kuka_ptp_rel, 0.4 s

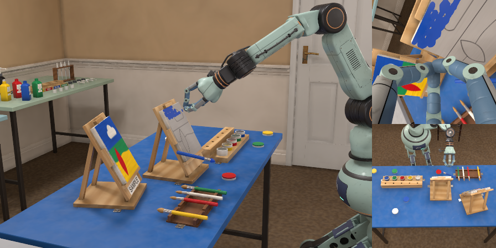R joints -25 13 97 -69 37 -92, 610 137 277, 75 -23 -62, -60 16 -78, 0, tips 0 -5 142, 8 0 142, -6 3 143. Torso joints 177. Base. Camera 427 1634 608, 12 -96 -25, -99 -12 -1

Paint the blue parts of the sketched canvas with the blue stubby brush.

PTP_REL {A1 0.50, A2 2.07, A3 -1.99, A4 -1.29, A5 -1.10, A6 0.57}
GRIP(0.7)
SET_thumb({thumb_x 0.0, thumb_y -15.6, thumb_z 13.1})
SET_index({index_x 20.9, index_y 12.4, index_z 19.8})
SET_middle({middle_x -21.2, middle_y 12.6, middle_z 19.9})
